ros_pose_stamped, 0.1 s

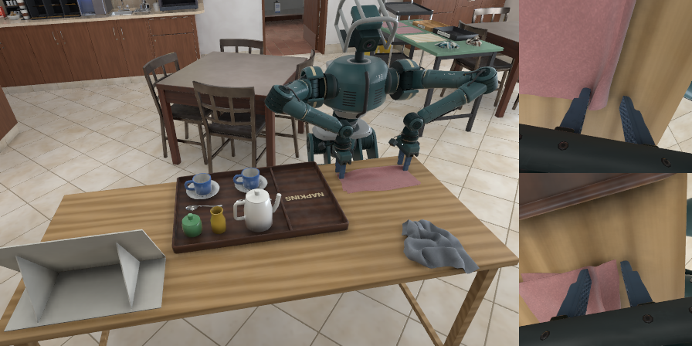R 306 -140 15, 1 1 -100, -100 -1 -1, 40. L 300 146 18, -1 -1 -100, -100 -1 1, 40. Base. Camera 1500 -610 863, -83 9 -56, 13 99 -4
right_pose: {position: {x: 0.3059, y: -0.1399, z: 0.0146}, orientation: {x: -0.711, y: 0.703, z: 0.000, w: 0.004}}
right_gripper: {position: 0.0401}
left_pose: {position: {x: 0.3005, y: 0.1464, z: 0.0180}, orientation: {x: 0.712, y: -0.702, z: 0.000, w: 0.005}}
left_gripper: {position: 0.0398}
base: {forward: 0.0000, left: 0.0000, turn_left: 0.000}

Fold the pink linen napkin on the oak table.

right_pose: {position: {x: 0.3045, y: -0.1397, z: 0.0149}, orientation: {x: -0.711, y: 0.703, z: 0.000, w: 0.003}}
left_pose: {position: {x: 0.2983, y: 0.1465, z: 0.0180}, orientation: {x: 0.712, y: -0.702, z: -0.001, w: 0.005}}
base: {forward: 0.0001, left: -0.0002, turn_left: 0.000}
